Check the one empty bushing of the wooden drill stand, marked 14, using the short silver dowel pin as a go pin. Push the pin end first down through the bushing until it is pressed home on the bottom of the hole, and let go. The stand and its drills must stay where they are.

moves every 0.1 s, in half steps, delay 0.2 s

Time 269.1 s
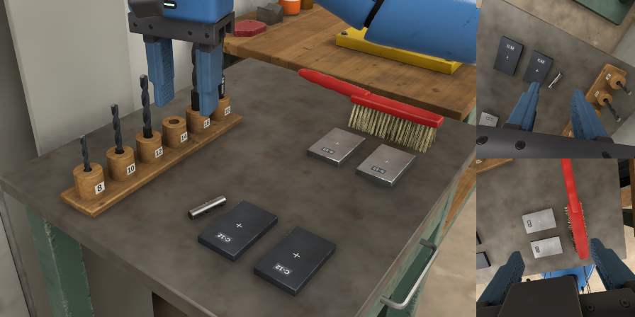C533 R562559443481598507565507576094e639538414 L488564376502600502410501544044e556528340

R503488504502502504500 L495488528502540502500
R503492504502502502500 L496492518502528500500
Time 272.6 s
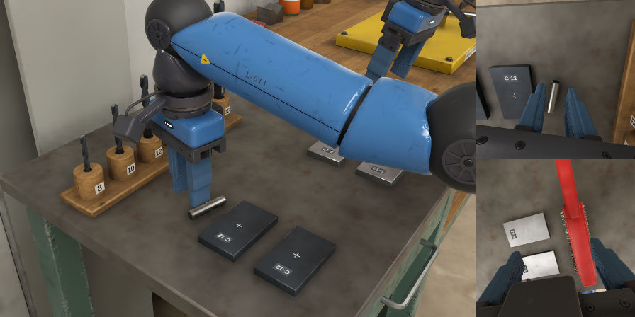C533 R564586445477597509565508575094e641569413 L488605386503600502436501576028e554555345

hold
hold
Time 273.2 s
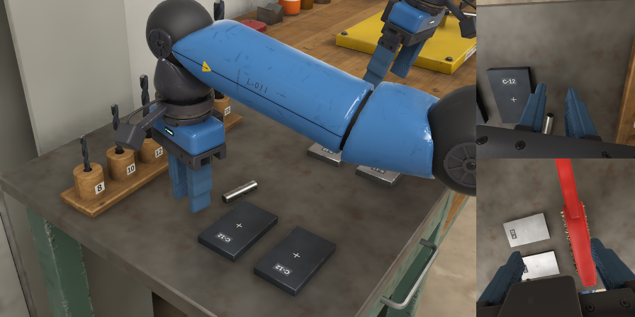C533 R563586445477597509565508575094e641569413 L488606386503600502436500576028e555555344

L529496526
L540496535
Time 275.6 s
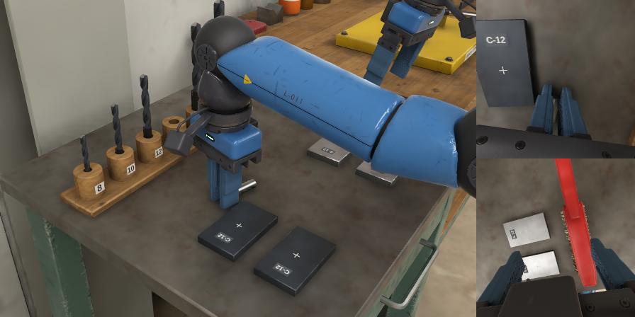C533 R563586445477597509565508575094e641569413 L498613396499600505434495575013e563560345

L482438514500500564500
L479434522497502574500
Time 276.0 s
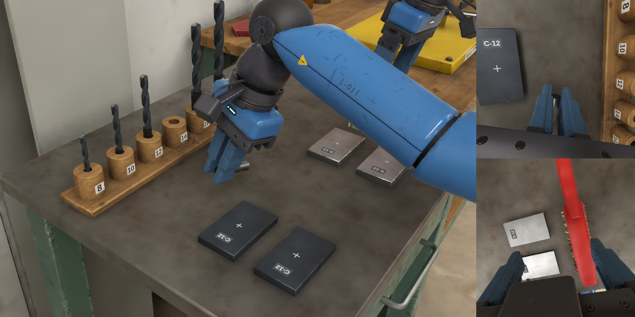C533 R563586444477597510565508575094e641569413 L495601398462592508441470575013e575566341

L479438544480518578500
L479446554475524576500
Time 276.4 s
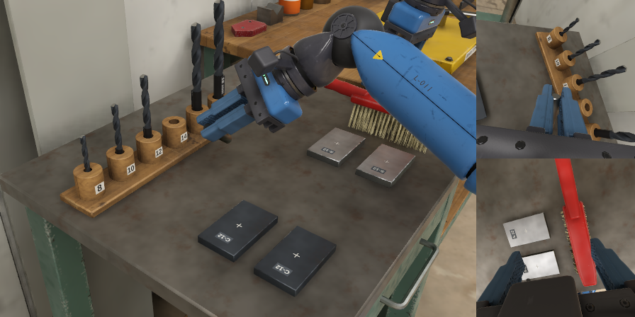C533 R563586445477597509565508575094e641569413 L490587405417556506473451583013e585569338

L478484566461534558500
L474498563460532546500
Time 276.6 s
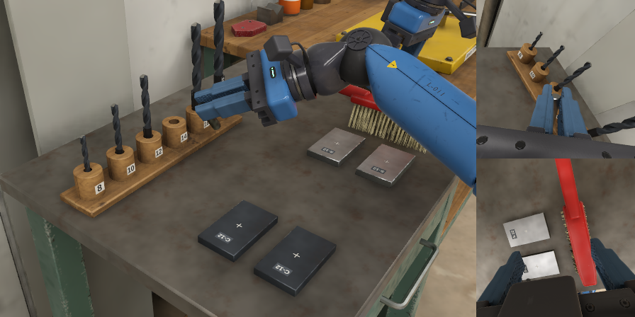C533 R563586445477597510565508575094e641569413 L488582412406532510495456590013e587569339

L471512555464528532500
L468520545469522520500
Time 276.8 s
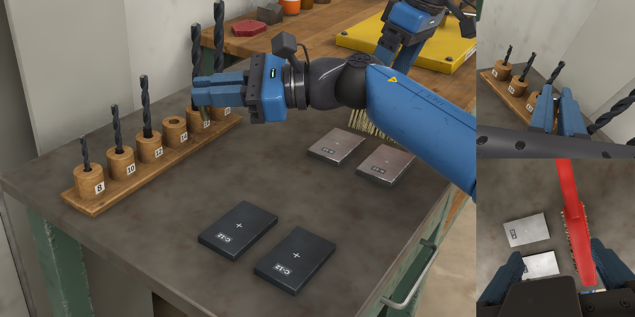C533 R563586445477597510565508575094e641569413 L486580419403513519514471595013e586569340

L470522535476514511500
L477516521485506504500
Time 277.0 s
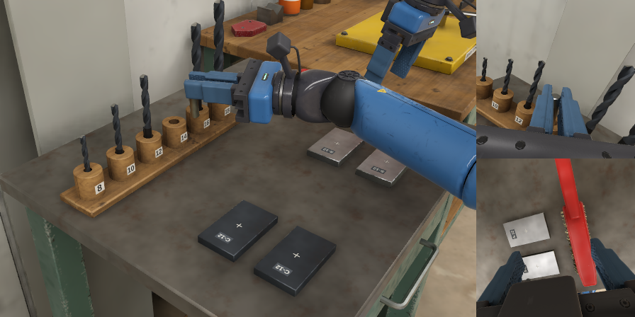C533 R563586445477597510565508575094e641569413 L483581425404504528527487595013e584567343

L487510510494502499500
L494504503
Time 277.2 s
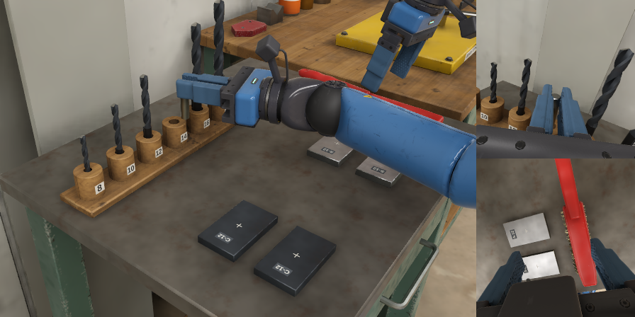C533 R563586445477597510565508575094e641569413 L480583429406502533533497594013e581566346

hold
hold
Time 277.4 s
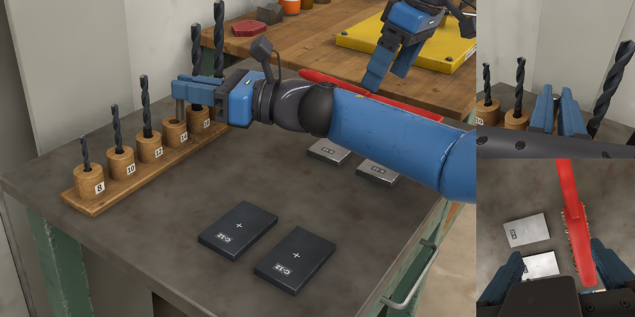C533 R563586445477597509565508575094e641569413 L478585431406503534534500594013e579565348

L489502505
L482506512
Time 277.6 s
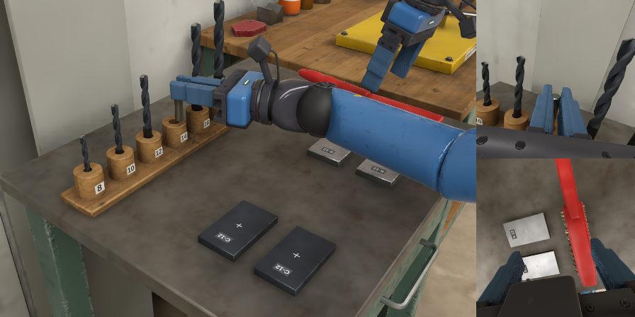C533 R563586445477597509565508575094e641569413 L478585431406503534534499594013e579565348

L487506510
L496508503
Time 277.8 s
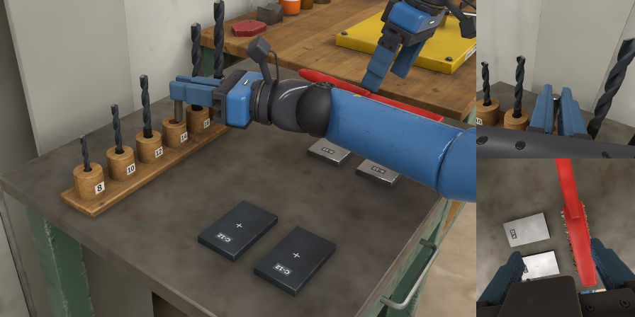C533 R564586444477597510565508575094e641569413 L477585431406503534534499594013e578564349

L500506498
L500506498
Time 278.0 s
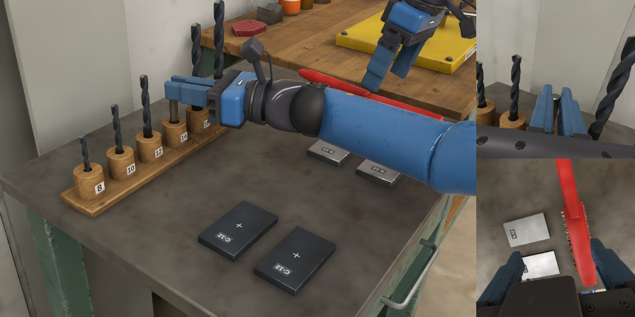C533 R563586445477597509565508575094e641569413 L475586432406503534534499594013e576563350

L500508498
L500510498
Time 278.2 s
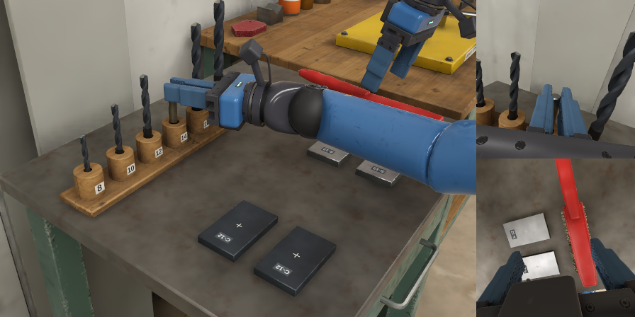C533 R563586445477597509565508575094e641569413 L475586432406503534534499594013e576563351

L500510500498500498500
hold
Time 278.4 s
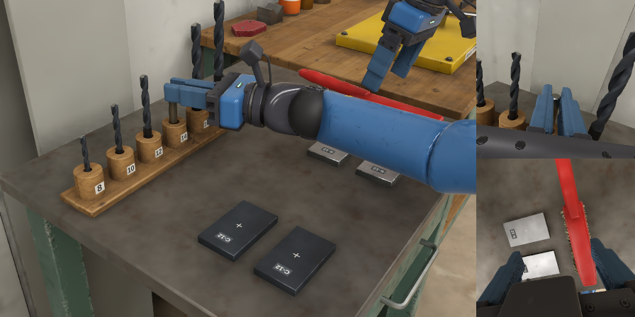C533 R564586444477597510565508575094e641569413 L475586432406502534534499594013e576562351

hold
L502502498
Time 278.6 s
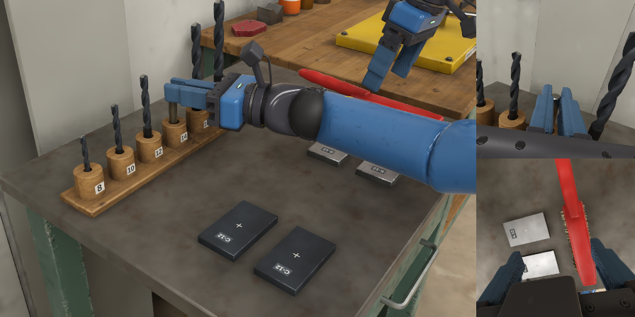C533 R564586444477597510565508575094e641569413 L475586432406502534534499594013e576562351

L502494498
hold
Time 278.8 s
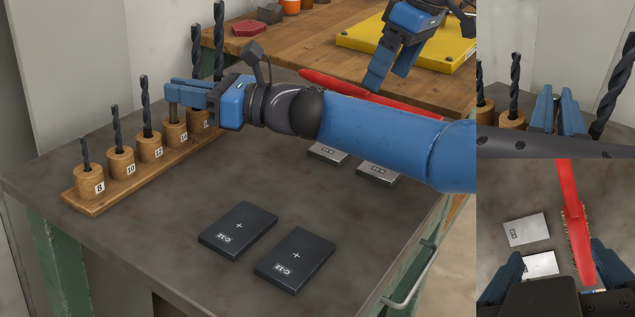C533 R564586444477597510565508575094e641569413 L475586432406502534534499594013e576562351

L502498500
L502504498
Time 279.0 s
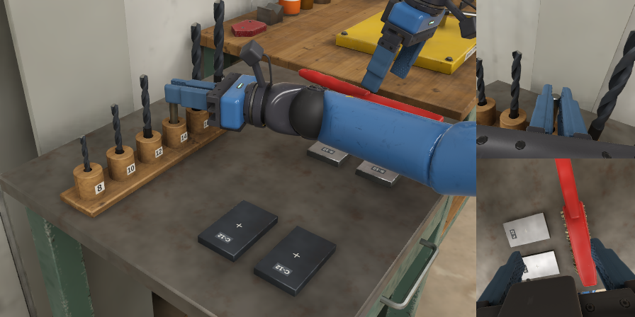C533 R563586445477597509565508575094e641569413 L475586432406503534534500594013e577563350

L500504500
L500506500
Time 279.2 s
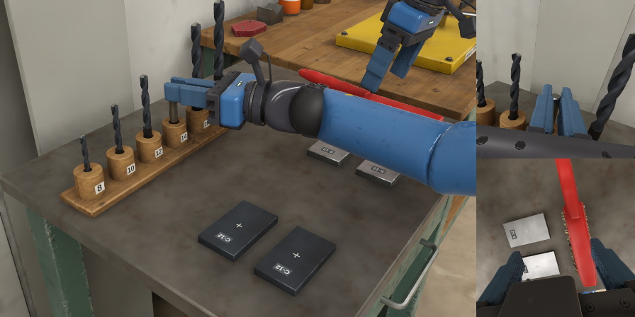C533 R563586445477597509565508575094e641569413 L475586432406503534534499594013e577563350

L500506500
L500504500
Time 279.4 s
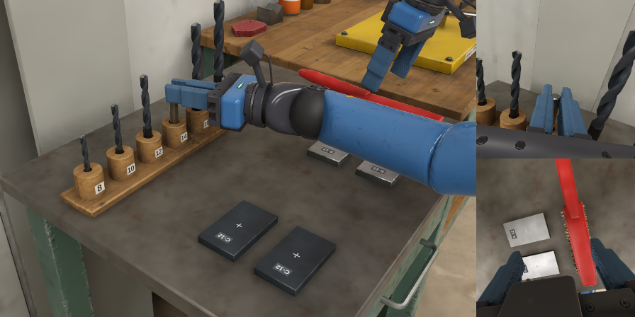C533 R564586444477597510565508575094e641569413 L476587432406503534534500594013e576563350

hold
hold
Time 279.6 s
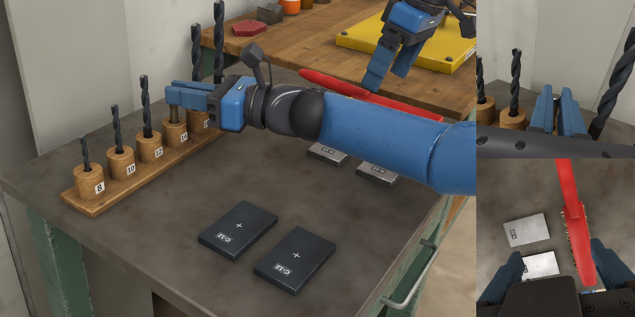C533 R563586445477597509565508575094e641569413 L476588432406503534534500594013e576563351

hold
hold
L500510500
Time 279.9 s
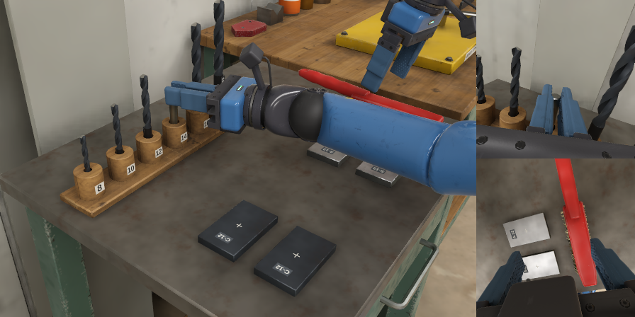C533 R563586445477597509565508575094e641569413 L475588432406503534534500594013e576563351

L500522500
L500528500
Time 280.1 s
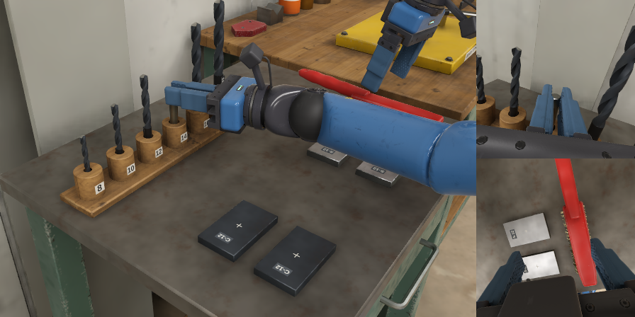C533 R563586445477597509565508575094e641569413 L475588432406503534534500594013e576563351

L500526500
L500522500
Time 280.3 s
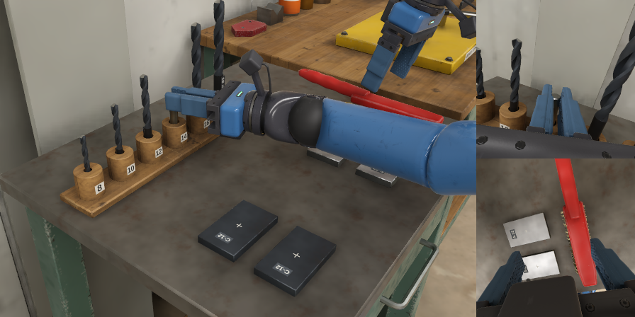C533 R563586445477597510565508575094e641569413 L475591432406503534534500594013e576562352

L502520498
L502516498
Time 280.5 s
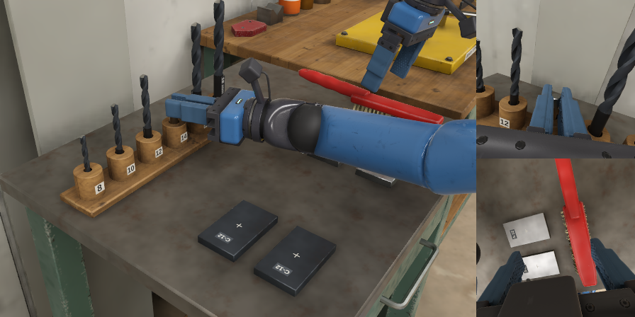C533 R563586445477597509565508575094e641569413 L475594432406503534534500594013e575561353

L500512500
L500510500
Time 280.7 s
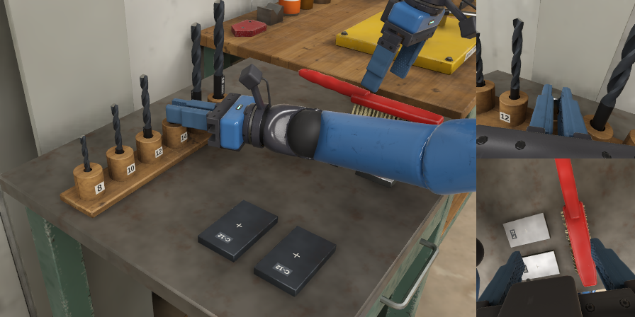C533 R563586445477597509565508575094e641569413 L476596432406503534534500594013e574561354

L500514500
L500516500
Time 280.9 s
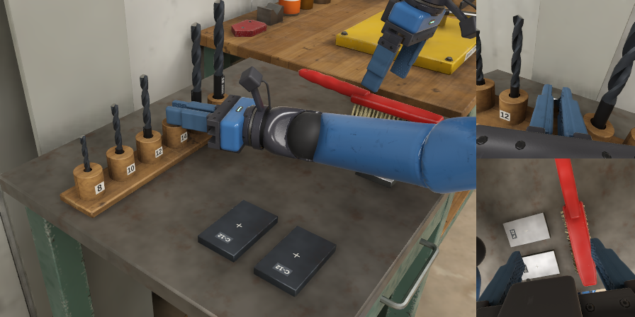C533 R564586444477597510565508575094e641569413 L475596432406503534534499594013e573560355

hold
hold
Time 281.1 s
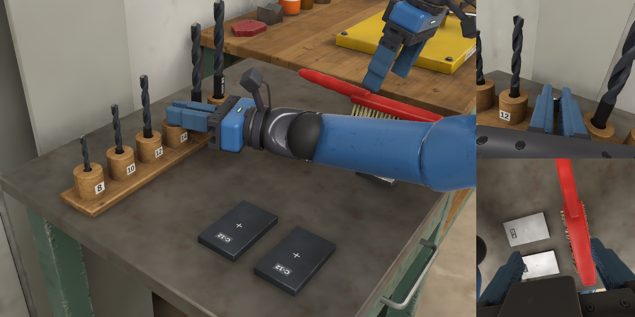C533 R564586444477597510565508575094e641569413 L476596432406502534534500594013e573559355

L500510500
L500504500498500496515
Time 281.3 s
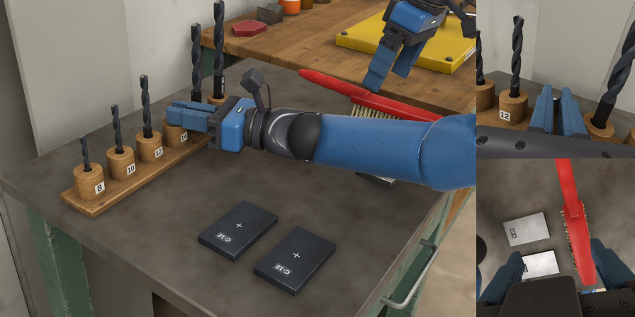C533 R564586444477597510565508575094e641569413 L476596432406502534534500594013e573559356

hold
hold
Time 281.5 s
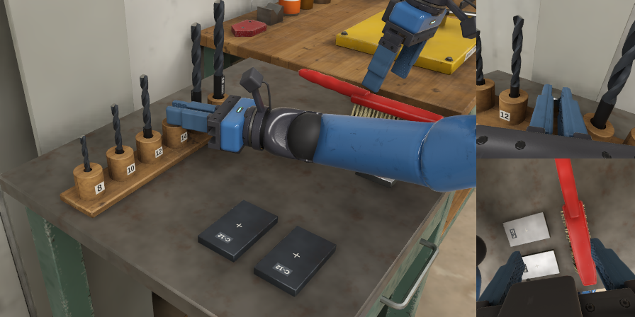C533 R564586444477597510565508575094e641569413 L475596432406502534534500594013e573559355

L502502498
hold
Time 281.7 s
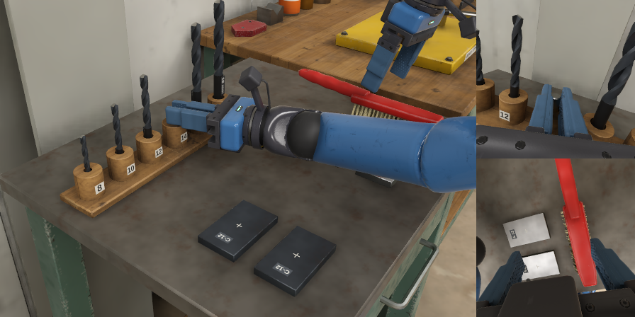C533 R563586445477597509565508575094e641569413 L475597432406503534534500594021e573560355

hold
hold
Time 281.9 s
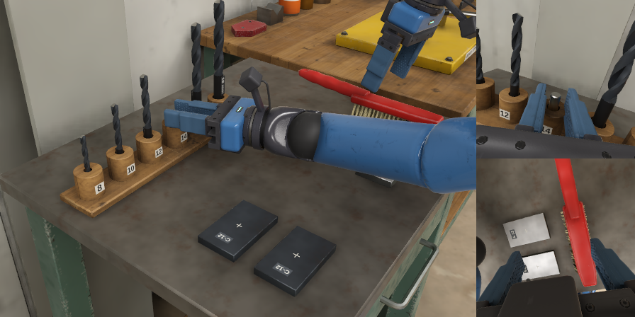C533 R563586445477597509565508575094e641569413 L476597432406503534534500594028e574560355

L513496495
L527488489
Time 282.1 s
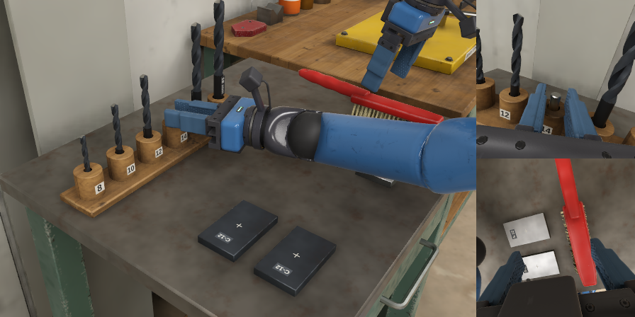C533 R563586445477597510565508575094e641569413 L476597432406503534534500594028e574560354

L549478482
L565468476500500502532
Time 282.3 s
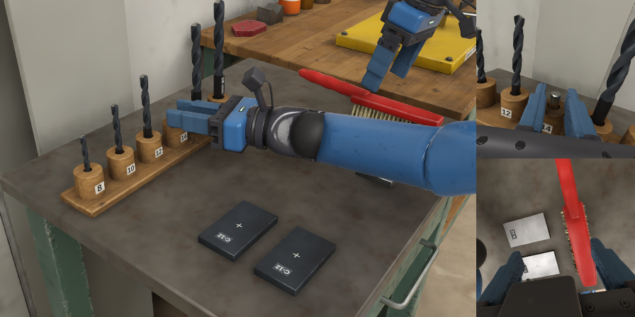C533 R563586445477597509565508575094e641569413 L477596432406504534534500594028e575561353

L576458473
L574452473
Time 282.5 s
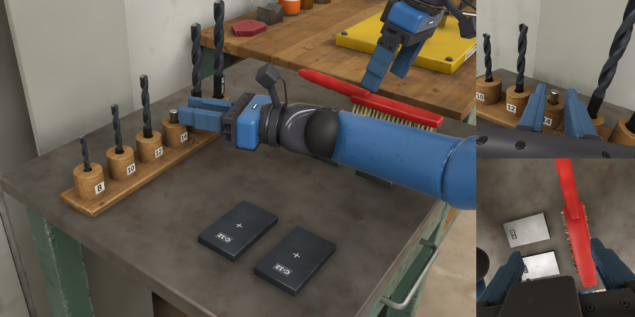C533 R563586445477597509565508575094e641569413 L483594430406504534534500594028e579564349

L557458479
L538470486
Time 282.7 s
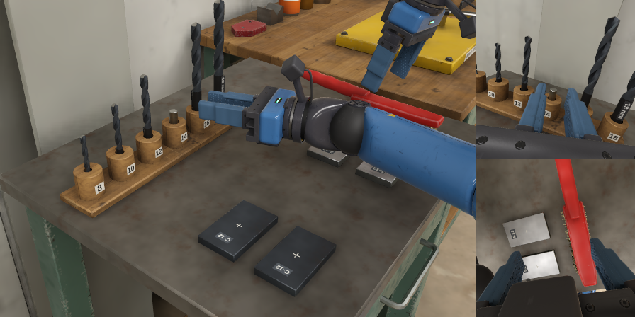C533 R564586444477597509565508575094e641569413 L492589426406503534534500594028e586568342

L519484494
hold
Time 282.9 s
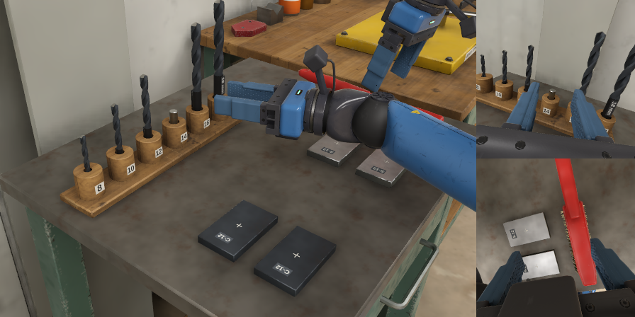C533 R564586444477597509565508575094e641569413 L498585424406503534534500594052e590570336

L500498500
hold
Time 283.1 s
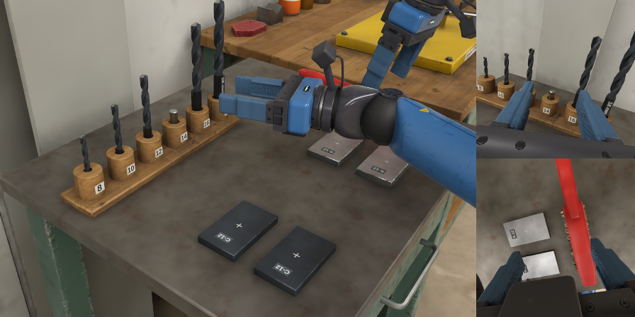C533 R563586444477597509565508575094e641569413 L499583424406503534534500594060e592571334

hold
hold
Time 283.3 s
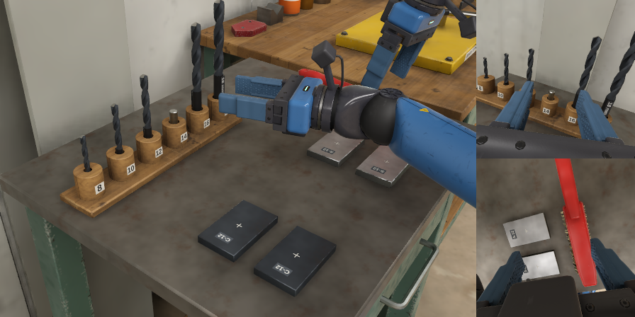C533 R563586445477597509565508575094e641569413 L499583424406503534534500594060e592571334

hold
hold
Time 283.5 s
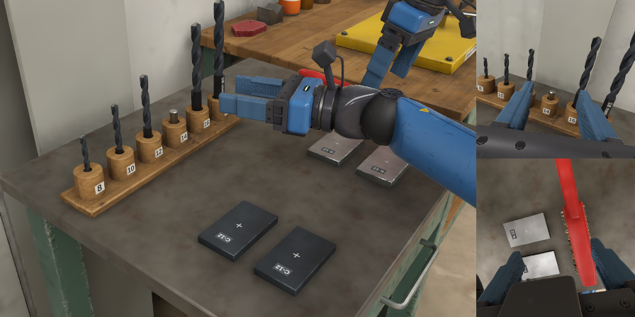C533 R563586445477597510565508575094e641569413 L499583424406503534534500594060e592571334

hold
hold
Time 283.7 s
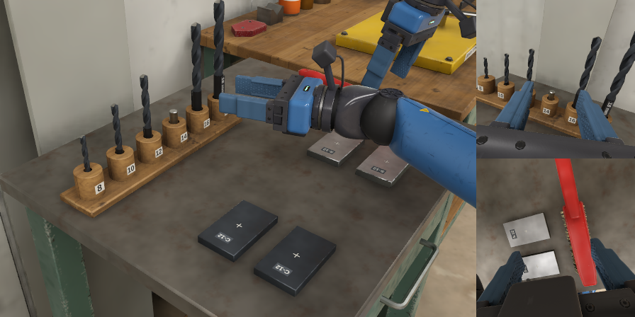C533 R563586445477597510565508575094e641569413 L499583424406503534534500594060e592571334

hold
hold
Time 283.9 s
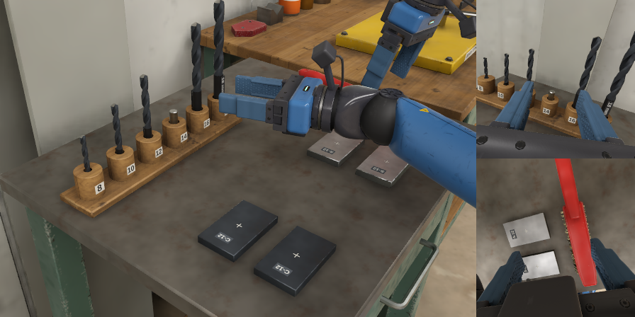C533 R563586445477597509565508575094e641569413 L499583424406503534534500594060e592571334

done
